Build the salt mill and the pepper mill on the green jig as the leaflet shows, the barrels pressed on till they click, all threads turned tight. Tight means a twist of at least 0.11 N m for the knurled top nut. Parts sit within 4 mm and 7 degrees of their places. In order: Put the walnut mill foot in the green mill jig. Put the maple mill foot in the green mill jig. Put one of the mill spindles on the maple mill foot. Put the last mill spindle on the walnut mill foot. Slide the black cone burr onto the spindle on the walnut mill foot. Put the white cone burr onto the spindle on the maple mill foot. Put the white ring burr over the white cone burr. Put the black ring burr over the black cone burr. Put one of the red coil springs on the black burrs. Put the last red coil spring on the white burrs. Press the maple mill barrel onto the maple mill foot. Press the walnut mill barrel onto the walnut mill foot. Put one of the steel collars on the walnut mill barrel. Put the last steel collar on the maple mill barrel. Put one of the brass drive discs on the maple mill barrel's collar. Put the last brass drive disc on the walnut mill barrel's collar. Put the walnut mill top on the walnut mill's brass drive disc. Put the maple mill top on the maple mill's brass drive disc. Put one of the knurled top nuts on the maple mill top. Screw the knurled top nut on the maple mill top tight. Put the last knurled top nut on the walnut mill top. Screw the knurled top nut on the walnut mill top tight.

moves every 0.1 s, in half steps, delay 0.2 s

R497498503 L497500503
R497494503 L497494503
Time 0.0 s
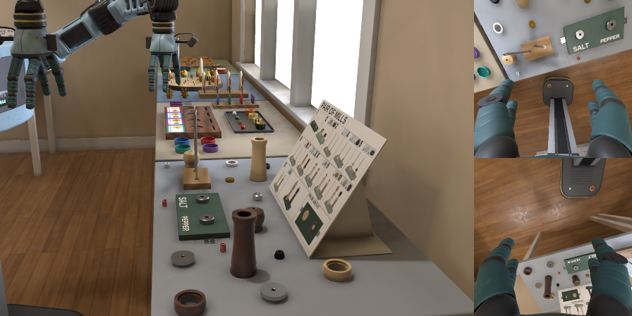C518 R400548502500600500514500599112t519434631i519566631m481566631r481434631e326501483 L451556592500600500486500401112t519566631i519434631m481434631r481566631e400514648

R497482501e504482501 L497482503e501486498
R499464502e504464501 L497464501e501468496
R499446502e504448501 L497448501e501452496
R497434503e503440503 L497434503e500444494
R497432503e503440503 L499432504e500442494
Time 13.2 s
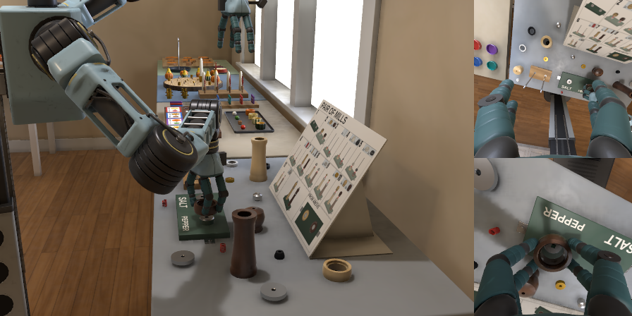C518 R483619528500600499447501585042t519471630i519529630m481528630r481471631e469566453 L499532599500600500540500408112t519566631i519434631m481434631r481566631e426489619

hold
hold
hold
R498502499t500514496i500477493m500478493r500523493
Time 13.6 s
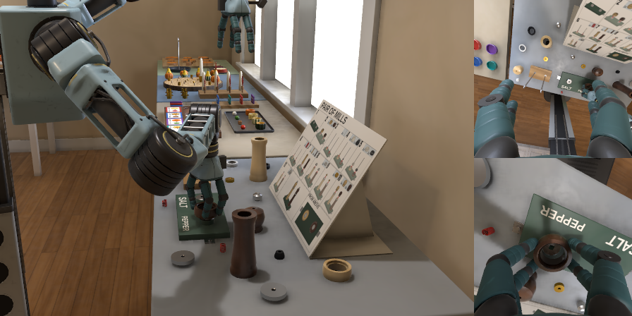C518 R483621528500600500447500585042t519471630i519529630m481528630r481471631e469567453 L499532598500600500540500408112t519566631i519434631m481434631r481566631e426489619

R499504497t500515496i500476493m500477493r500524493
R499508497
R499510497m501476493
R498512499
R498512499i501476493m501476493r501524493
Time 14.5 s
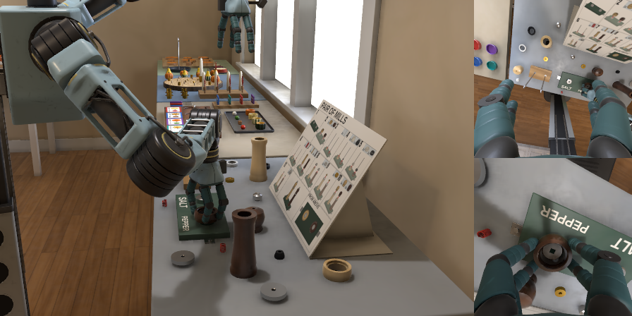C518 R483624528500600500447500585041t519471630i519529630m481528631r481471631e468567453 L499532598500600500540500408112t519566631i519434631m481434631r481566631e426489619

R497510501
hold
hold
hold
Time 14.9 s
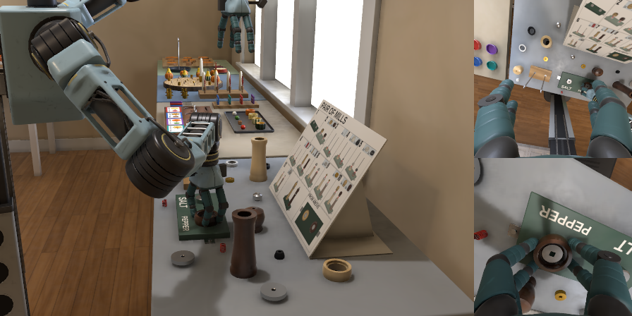C518 R483626528500600500447500585041t519471630i519529630m481528631r481471631e468568453 L499531598500600500540500408112t519566631i519434631m481434631r481566631e426489619

Rt499507498i500488497m500488497r500512497
Rt500499500i500501500m500499500r500501500
Rt500498500i500502500m500502500r500498500
Rt500496500i500504500m500504500r500496500
Rm500504500
Ri500503500
Rm500503500r500498500
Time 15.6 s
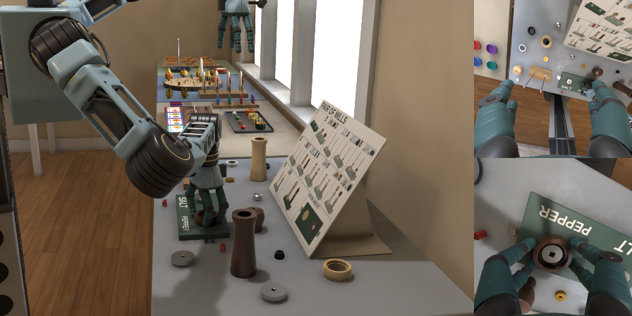C518 R483626528500600500447500585048t519468630i519532630m481531631r481468631e468568453 L499532598500600500540500408112t519566631i519434631m481434631r481566631e426489619

hold
R498496499t500499501
R498490499
R500478500t499499501i500501501
R498466499
R497460501
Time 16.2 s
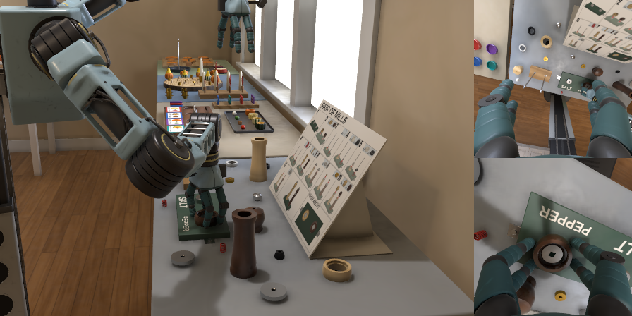C518 R483626528500600500447500585052t519466631i519534630m481534631r481466631e468568453 L499531598500600500540500408112t519566631i519434631m481434631r481566631e426489619

R498466499
R497476501
R498486499
hold
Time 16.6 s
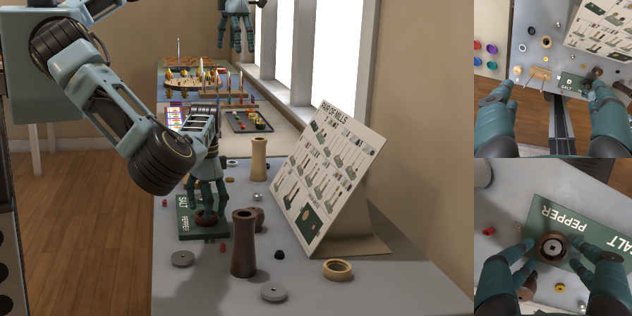C518 R483620528500600500447500585054t518465631i519535631m481534631r481466631e469566453 L499532598500600500540500408112t519566631i519434631m481434631r481566631e426489619

hold
hold
R506496496502498501500t500497500i500502500m500503501r500497501
R515492488502496501500
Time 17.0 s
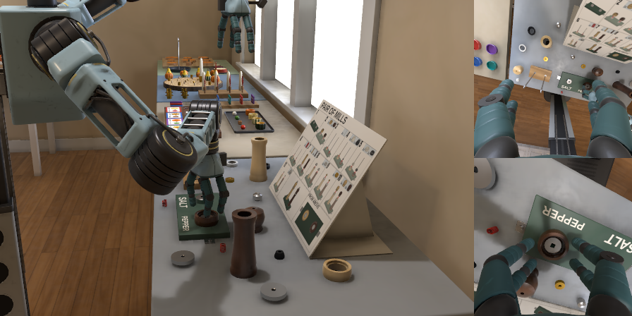C518 R483619528500600500447500585054t518465631i519535631m481534631r481466631e469566453 L499532598500600500540500408112t519566631i519434631m481434631r481566631e426489619

R535482472500490500500t500498500
R555472456500484500500
R578464440500478500500
R590458429500474500500i500501500
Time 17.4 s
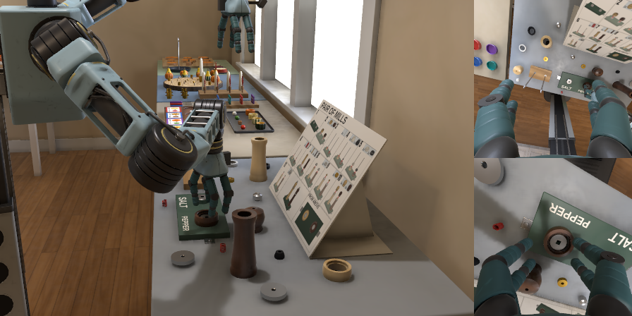C518 R486617525500600500444500583058t518463631i519537631m481537631r481463631e469565451 L499532599500600500540500408112t519566631i519434631m481434631r481566631e426489619

R596456425500472500500
R599454422501470498500
R599456422499470497500
R601460422499470497500
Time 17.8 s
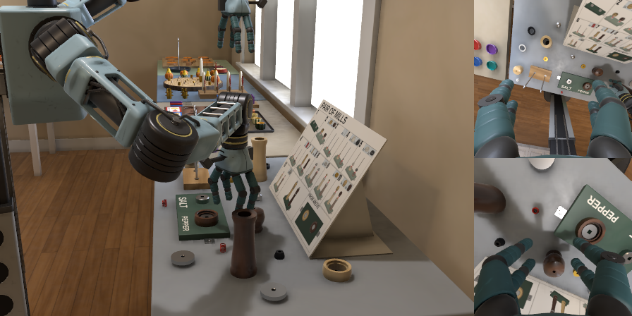C518 R501611514499600501432499574058t518463631i519537631m481537632r481463632e471557445 L499532598500600500540500408112t519566631i519434631m481434631r481566631e426489619

R601476422498470499500
R601492422500470500500
R601510422501470498500
R599522420499470497500
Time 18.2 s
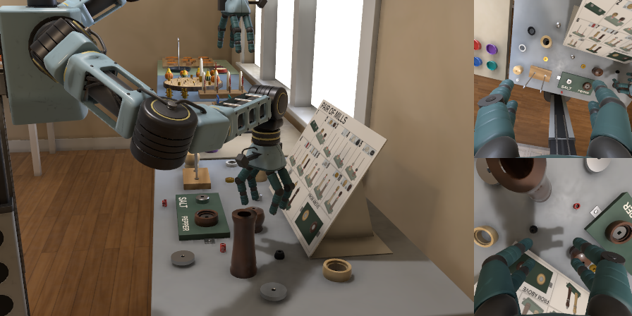C518 R520605500499600500420499559058t518463631i519537631m481537632r481463632e472550440 L499531598500600500540500408112t519566631i519434631m481434631r481566631e426489619

R601528421499470497500
R599532420499470497500
R598536424499472497500
R590538427499474497500
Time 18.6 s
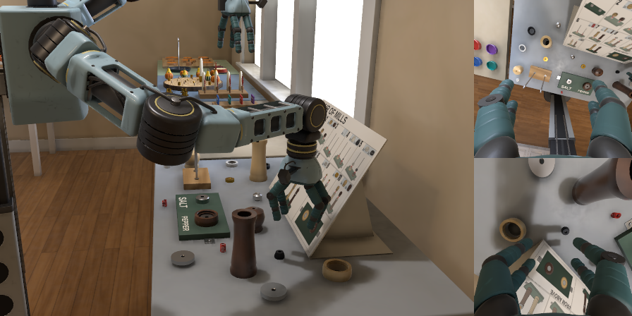C518 R535609489499600501412499547058t518463631i519537631m481537632r481463632e473549442 L499531598500600500540500408112t519566631i519434631m481434631r481566631e426489619

R573542441499478497500
R553544457497484497500
R529538476497490497500
R512528489
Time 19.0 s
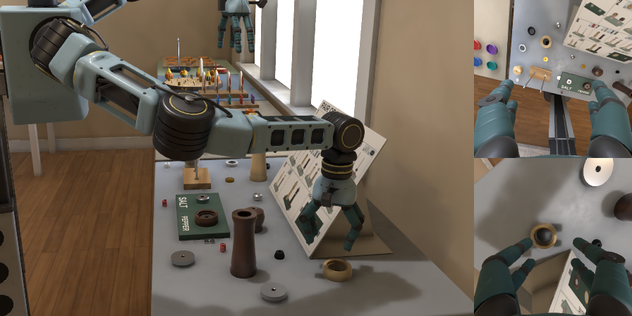C518 R550615477498600502406498534058t518463631i519537631m481537632r481463632e478550450 L499532598500600500540500408112t519566631i519434631m481434631r481566631e426489619

hold
hold
hold
R497500501
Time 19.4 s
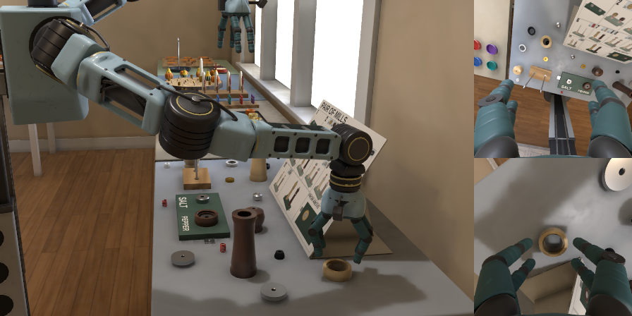C518 R553620475499600501405499531058t518463631i519537631m481537632r481463632e480551454 L499531598500600500540500408112t519566631i519434631m481434631r481566631e426489619

hold
hold
hold
R496502501
R496510501
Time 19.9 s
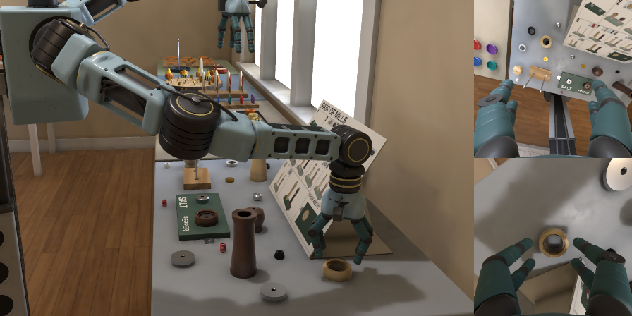C518 R553620475500600500405500531058t518463631i519537631m481537632r481463632e480551455 L499532598500600500540500408112t519566631i519434631m481434631r481566631e426489619

R496520501
R496530501
R496536501
R495538502
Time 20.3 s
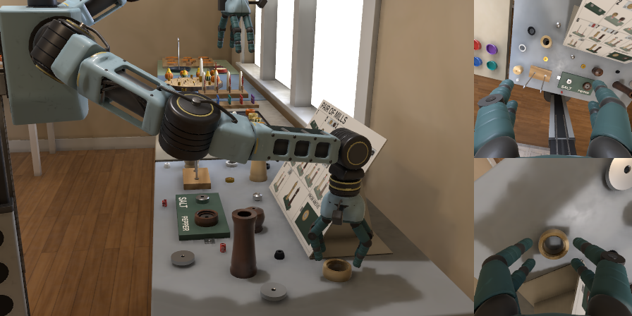C518 R553622475500600500405500531058t518463631i519537631m481537632r481463632e480551455 L499531598500600500540500408112t519566631i519434631m481434631r481566631e426489619

R496532501
R495524502
hold
hold
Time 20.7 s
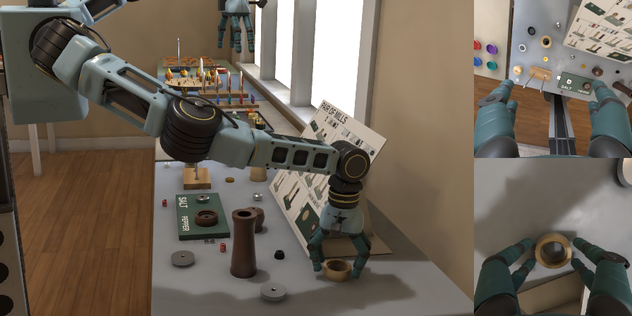C518 R553628475500600500405499531058t518463631i519537631m481537632r481463632e480553458 L499531598500600500540500408112t519566631i519434631m481434631r481566631e426489619

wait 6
R496496501
hold
hold
hold
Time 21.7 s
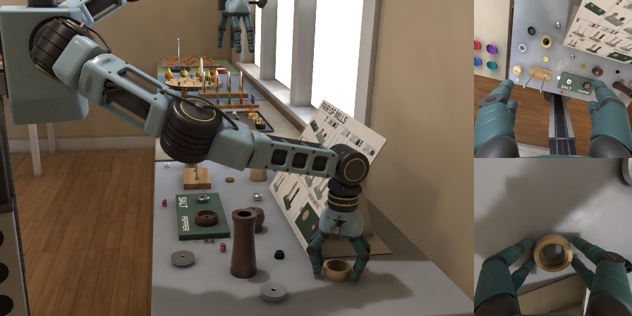C518 R553630475500600500405500531058t518463631i519537631m481537632r481463632e480554459 L499531598500600500540500408112t519566631i519434631m481434631r481566631e426489619

Rt500511500i500489500m500489500r500511500
Rt500504499i500495499m500495499r500505499
Rt500503500i500496500
Rt500505500i500495500m500499500r500501500
Rt500505500r500501500
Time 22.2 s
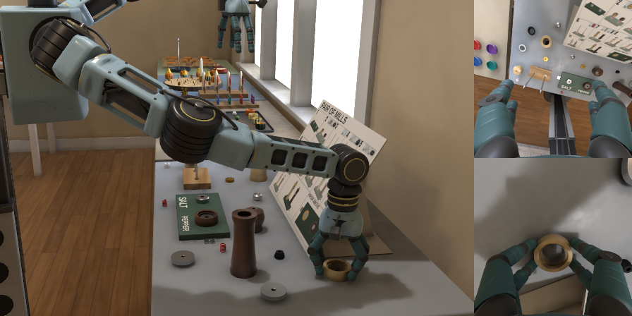C518 R553630475500600500405500531047t518468631i519532631m481532631r481468631e480554459 L499531598500600500540500408112t519566631i519434631m481434631r481566631e426489619

Rt500502500i500499500m500499500r500501500
Rt500504499i500492498m500491498r500508498
Rt500509498i500484496m500483496r500516497
Rt500513497i500478494m500479495r500521495
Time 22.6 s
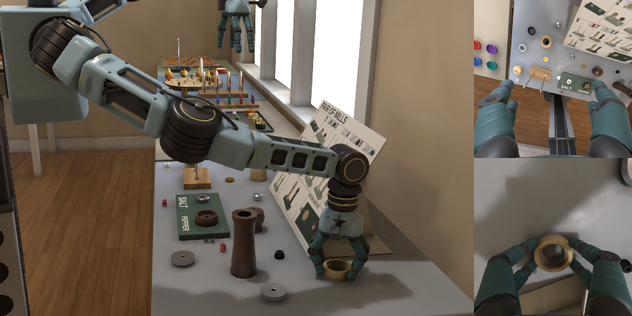C518 R553630475500600500405500531044t518470631i519531631m481531631r481469631e480554459 L499531598500600500540500408112t519566631i519434631m481434631r481566631e426489619

Rm500480495
R496496501t500512497i500480495
R496492501i500481495
R495482502
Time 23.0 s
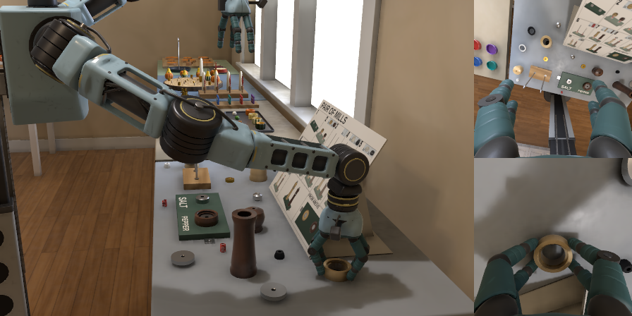C518 R553630475500600500405500531041t519471631i519529631m481530631r481470631e480554459 L499531598500600500540500408112t519566631i519434631m481434631r481566631e426489619

R492468506
R484448516500498500500
R472428526
R460412537500498500500
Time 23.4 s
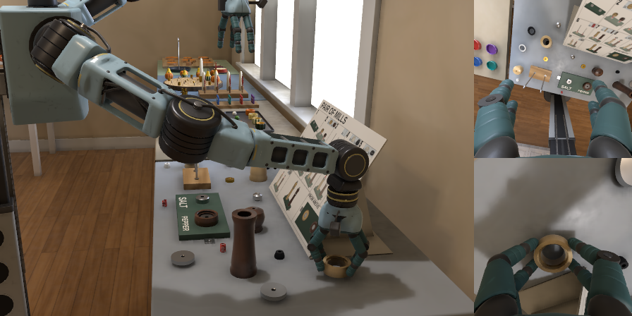C518 R552627476500600500405500531041t519472631i519529631m481530631r481470631e480553457 L499532598500600500540500408112t519566631i519434631m481434631r481566631e426489619

R448402548500498500500
R444400553
R444404553
R453420545499498502500
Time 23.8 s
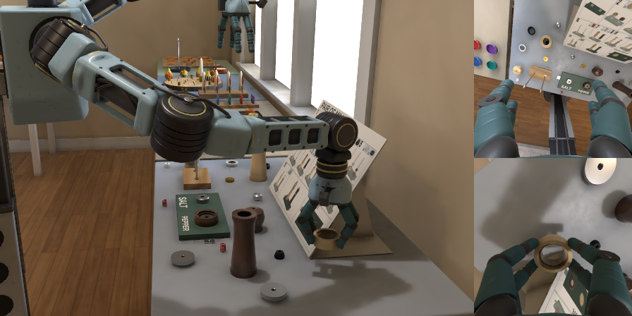C518 R546613482501600500405501530041t519472631i519529631m481530631r481470631e478550449 L499531598500600500540500408112t519566631i519434631m481434631r481566631e426489619

R466442533
R478464520
hold
hold
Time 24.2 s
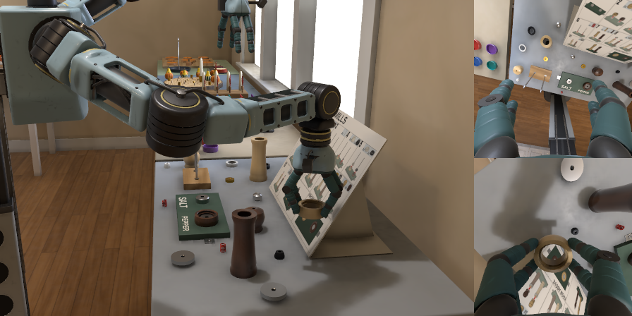C518 R540601488501600499404501529041t519472631i519529631m481530631r481470631e476547444 L499531598500600500540500408112t519566631i519434631m481434631r481566631e426489619

hold
hold
B500500501
B496502510
B490505527
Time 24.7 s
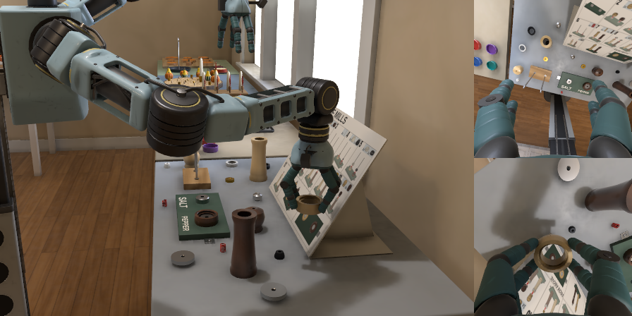C518 R539600489500600500404500529041t519472631i519529631m481530631r481470631e476546444 L499531598500600500540500408112t519566631i519434631m481434631r481566631e426489619

B483508544
B479510556
B477511560
B479510557
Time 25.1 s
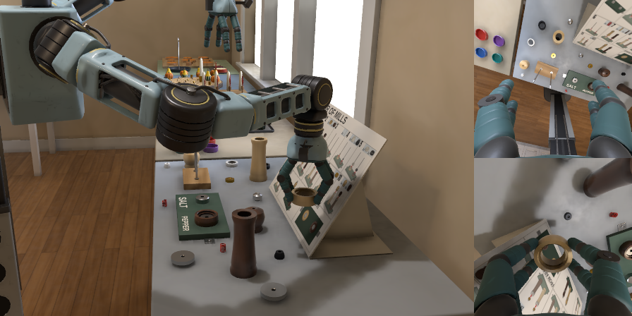C518 R535600508500600500402500517041t519472631i519529631m481530631r481470631e478546456 L483532612500600500551500414112t519566631i519434631m481434631r481566631e407489624

B483508546
B489505530
hold
hold
